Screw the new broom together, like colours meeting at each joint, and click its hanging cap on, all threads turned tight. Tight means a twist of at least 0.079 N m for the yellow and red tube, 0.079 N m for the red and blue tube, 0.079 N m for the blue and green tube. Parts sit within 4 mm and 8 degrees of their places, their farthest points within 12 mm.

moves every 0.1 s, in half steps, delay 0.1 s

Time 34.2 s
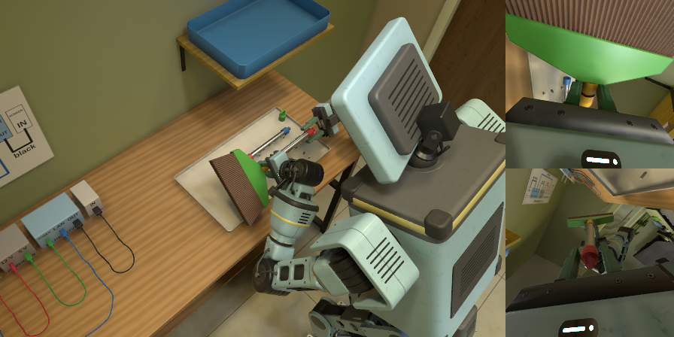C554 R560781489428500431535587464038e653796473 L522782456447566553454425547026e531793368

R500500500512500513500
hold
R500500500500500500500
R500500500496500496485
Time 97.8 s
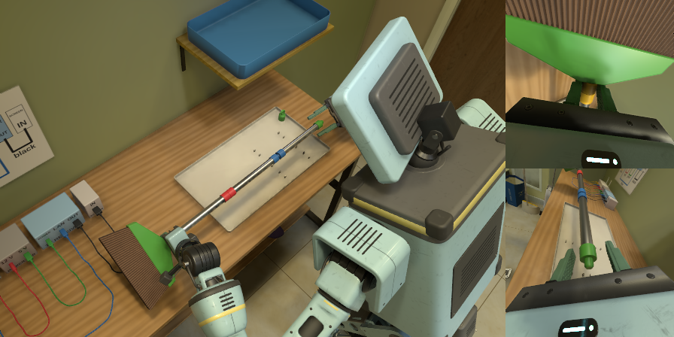C554 R569784502418527449444440558057e684774496 L455781389450567555453426547026e519760293

R497492496470466534500
R498496495480478521500 L502498501504500497500
R498498495491490509500
R499500497498496504500
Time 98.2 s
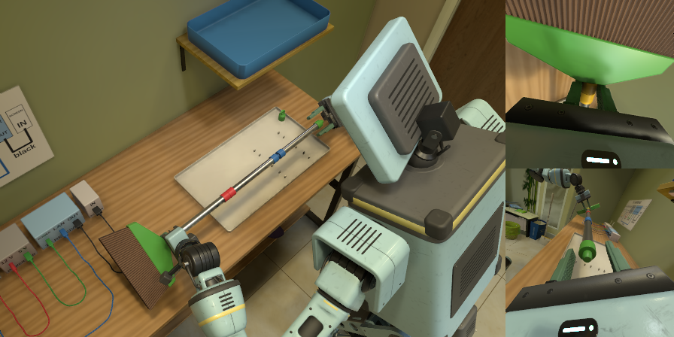C554 R569783502429498430445440558057e669782492 L455781389450567555452426547026e520760293

hold
R500500500 L500498500
hold
R500500500500500500491
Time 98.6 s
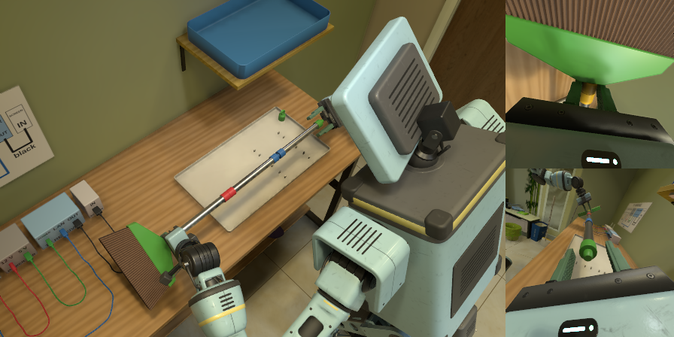C554 R569783501429498429445440557057e668783492 L455781389450567555452426547026e520760293

R501500498517500515500
R501498498541502538490
R502494496562502560500
R504494496573502573497
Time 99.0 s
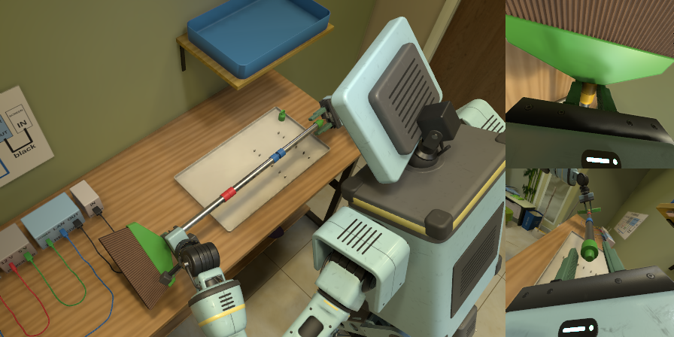C554 R569783501429498429464415538046e667785490 L455781389450567555452426547026e520760293

R504494497580502578500
R502494496581502579500
R502494496580502581500e488514483
R502498496580502581496
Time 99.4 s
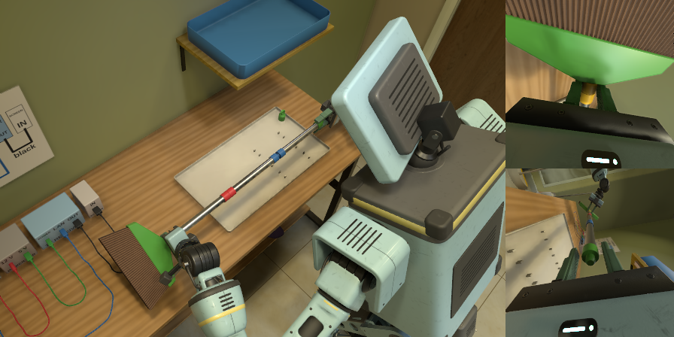C554 R569782500429498429513401490043e664788487 L455781389450567555452426547026e520760293

R501500498575504573500
R500500500564504564485
R500500500526500524500
R499500502476498477500
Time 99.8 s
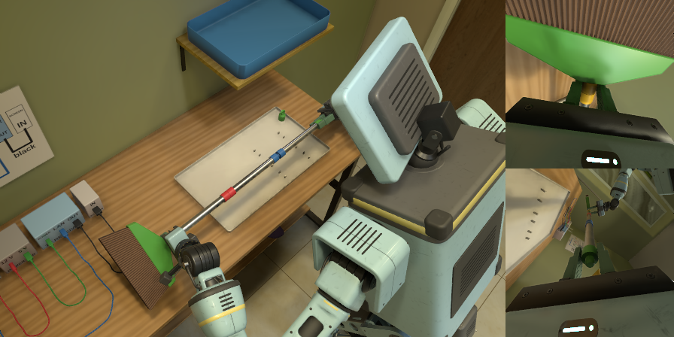C554 R570782500429498429554434448026e661791483 L455781389450567555452426547026e519760293

R500498500440498441500
R500500500424498424500
R501500498416496418500
R500500500414496417500e522480522
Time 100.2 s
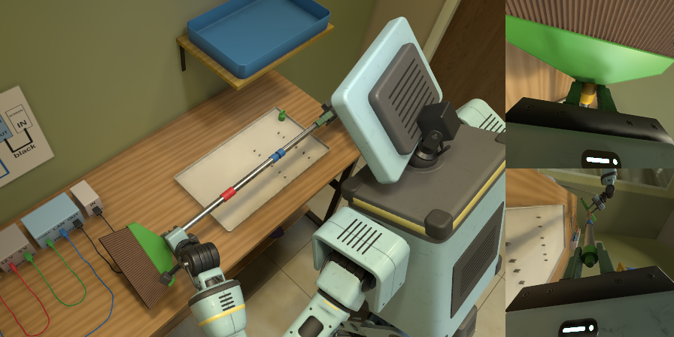C554 R569782500429498429518403484026e664789485 L455781389450567555452426547026e519760293

R500500500414498417500
R502500501414498417500
R501500498414496417500
R500500500414496417500
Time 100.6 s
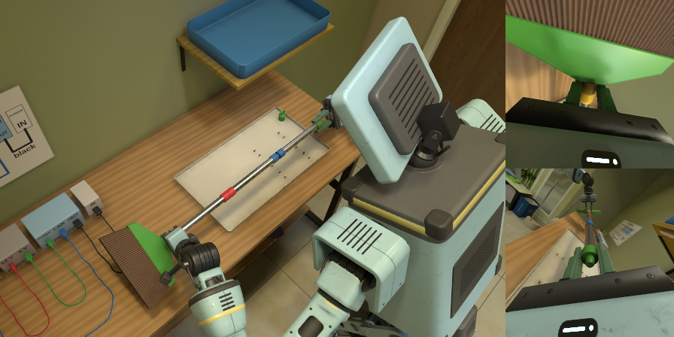C554 R569782500429498430459420544026e668785490 L455781389450567555452426547026e519760293

R500500500414496417500
R501500498414496417500e518470527
R501500498417496416500
R502500501417496416500
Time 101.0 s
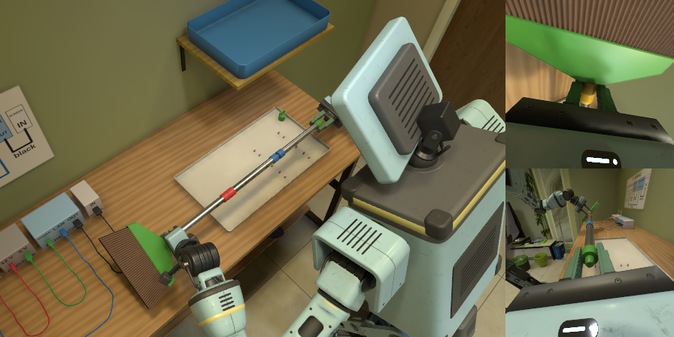C554 R569781500429498429429506571026e672778496 L455781389450567555453426547026e519760293

R500500500414496417500
R500500500414496417500
R501500498422496423500
R503500499434498436512
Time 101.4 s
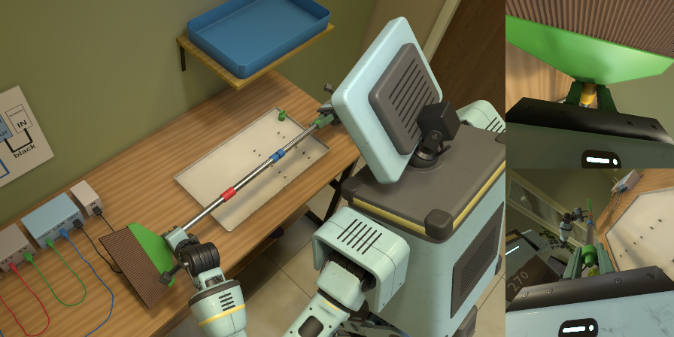C554 R569781500429498429456579542026e674773500 L455781389450567555452426547026e519760293

R502500501475498474500
R500500500524500523500
R498500499560502559500e493516487
R501500498578502577500
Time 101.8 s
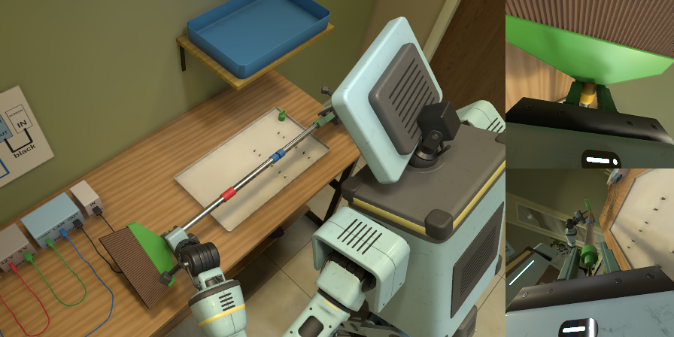C554 R569782500429498429455579542038e674772501 L455781389450567555452426547026e520760293

R502498501584502582500
R501502498586502583500
R500500500586504583500
R500500500585504585500
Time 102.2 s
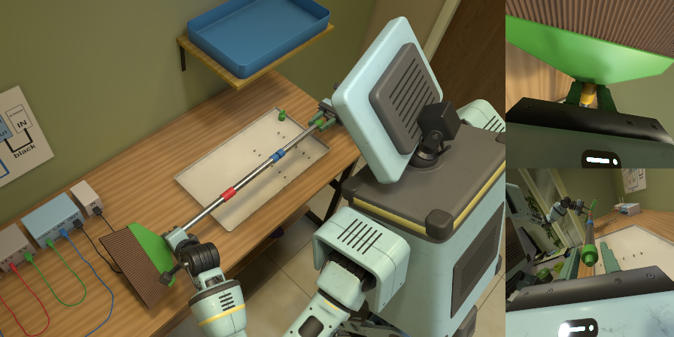C554 R569782500429498430430493571038e672779495 L455781389450567555452426547026e520760293

R500500500586502583500e485522481
R500498500586502583500
R500498500586502583500
R500500500585502585500
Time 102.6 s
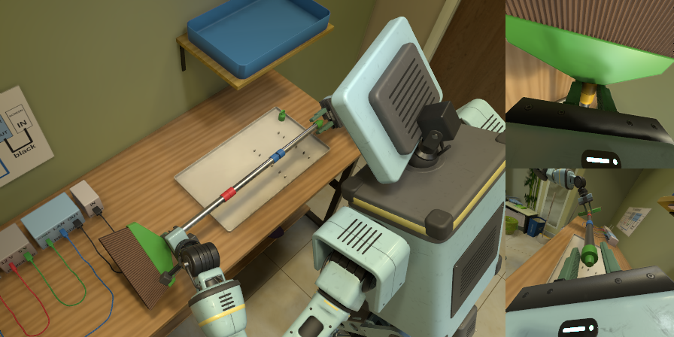C554 R569781500429498429454425548038e669783492 L455781389450567555452426547026e520760293

R500500500585502585500
R500500500586504583500e482516482
R500500500588504584500
R501500498588502584500
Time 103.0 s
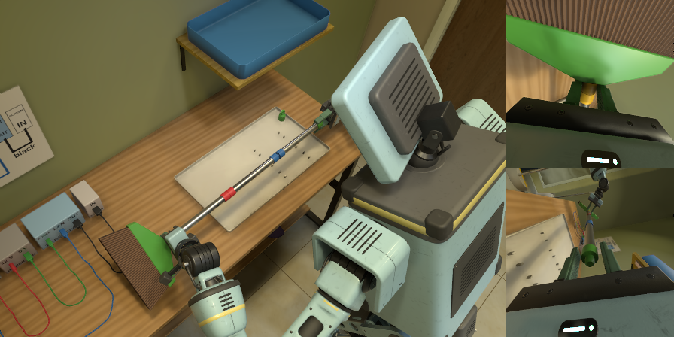C554 R569781500429498430512401490038e665788487 L455781389450567555452426547026e520760293

R500500500585502585500
R500498500585502585500
R500500500586502583500
R500500500586504583500
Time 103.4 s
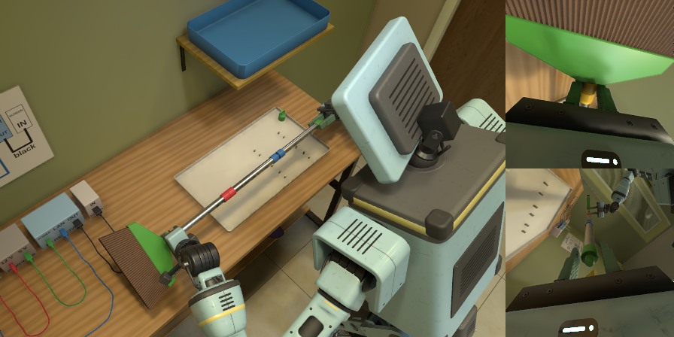C554 R569782500429498429565460436038e659791482 L455781389450567555452426547026e520760293

R500498500585504585500e486510488
R500498500588502584500
R500500500588502584500
R500500500585502585500
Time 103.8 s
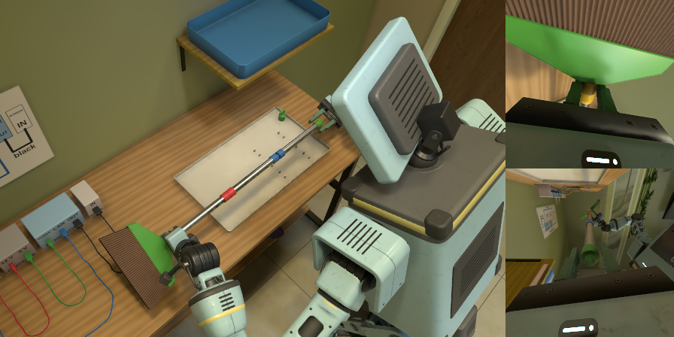C554 R569781500429498429566536434038e657793480 L455781389450567555452426547026e520760293

R500500500578504577500
R500498500568504565500
R501500498546502543500
hold
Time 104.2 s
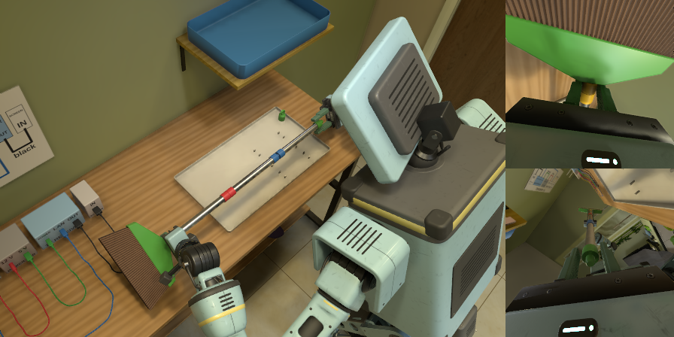C554 R569781500429498429528591470038e653794477 L455781389450567555452426547026e519760293

R500500500503500504500
hold
R500500500498500499485
R500500500482498482500
R500500500458498459500
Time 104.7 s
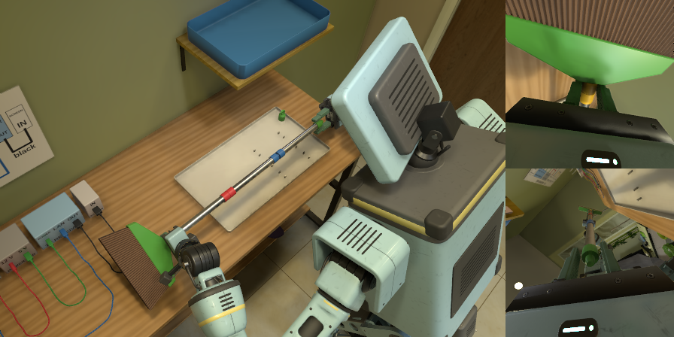C554 R569782500429498429528591469027e653794477 L455781389450567555452426547026e519760293

R500500500437498439500
R500500500423498426500
R500500500416498418500
R500500500415496415500
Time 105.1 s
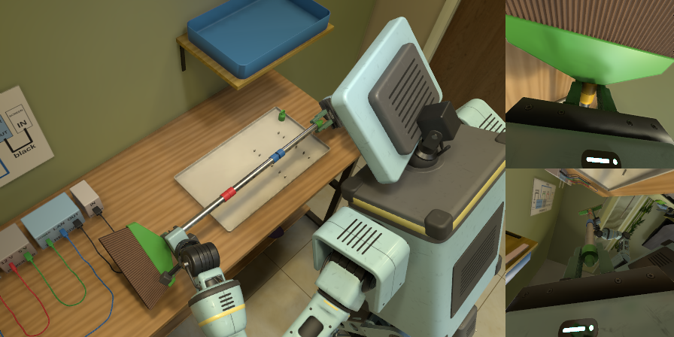C554 R569781500429498430562545436026e656793479 L455781389450567555452426547026e520760293

R501500498415496415500
R501500498414496417500
R501500498412496416500e524486519
R500500500412496416500
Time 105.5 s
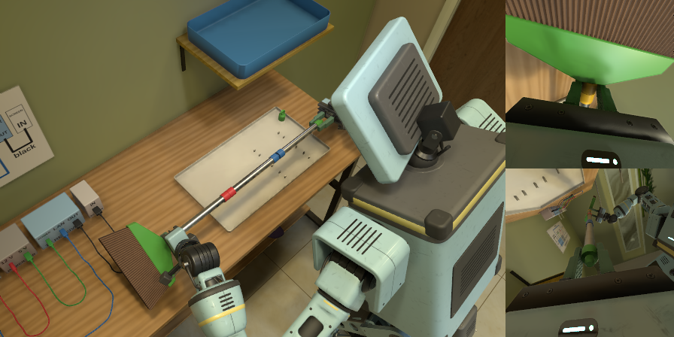C554 R569782500429498430568470433026e659792481 L455781389450567555452426547026e519760293

R500500500414496417500
R501500498414496417500
R501498498414496417500
R501500498414494417500
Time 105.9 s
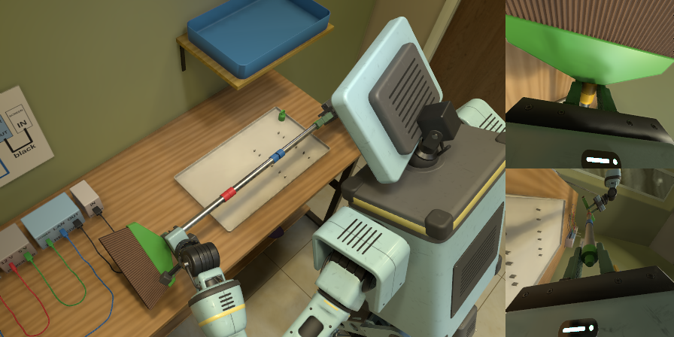C554 R569782500429498430527407475026e664789485 L455781389450567555452426547026e520760293

R500500500412494416500
R500500500412496416500
R501500498414496417500e523476525
R501500498414496417500
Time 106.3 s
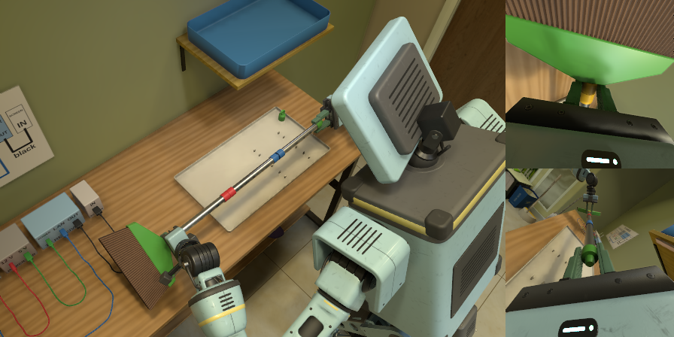C554 R569782500429498429466413536026e667785489 L455781389450567555452426547026e520760293

R500500500414496417500
R500500500415496415500
R501500498415496415500
R501500498415496415500
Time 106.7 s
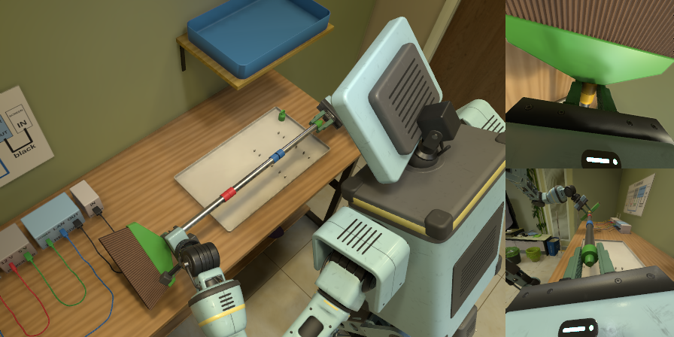C554 R569781500429498429430494571026e672779496 L455781389450567555452426547026e520760293

R501500498414496417500
R500500500414496417500
R501500498420496422500e511470523
R501498498435496434512
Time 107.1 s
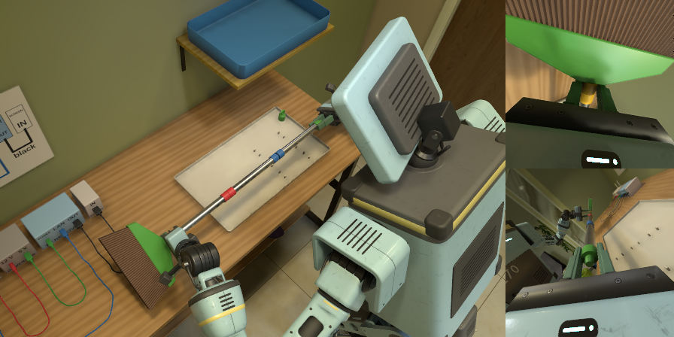C554 R569782500429498430451573547026e674773500 L455781389450567555452426547026e520760293

R500500500475498474500
R500500500522500522500
R500500500558502558500
R500500500578502577500
